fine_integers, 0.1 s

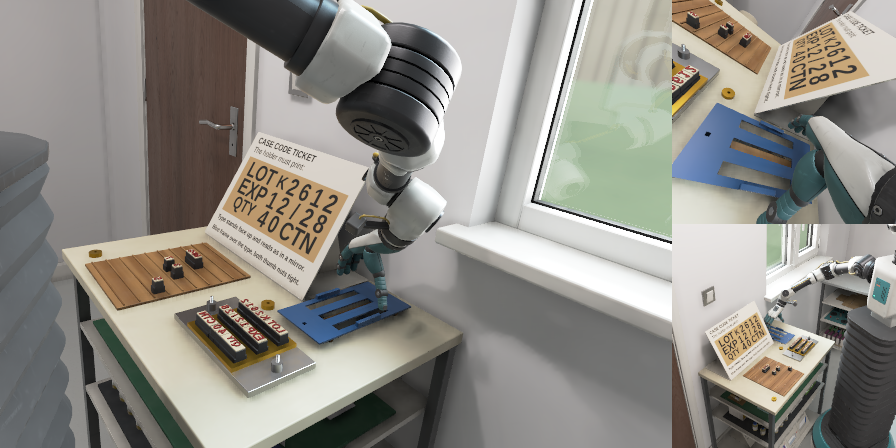R 300 -596 62, 0 0 -100, 97 25 0, 96, tips 15 -27 115, 21 117 117, 4 119 117, -12 121 113, -29 120 89. Base. Camera -436 -324 458, 91 -26 -33, -24 -97 11
29998,-59590,6249,19158,24835,-17,9600,1511,-2664,11468,2085,11728,11671,408,11927,11717,-1244,12108,11283,-2949,12040,8895,0,0,0

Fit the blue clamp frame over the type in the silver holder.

29774,-58712,5646,17263,26192,13,9600,1510,-2683,11493,2087,12040,11523,408,12095,11608,-1248,12104,11289,-2842,11762,9220,-11,-26,3
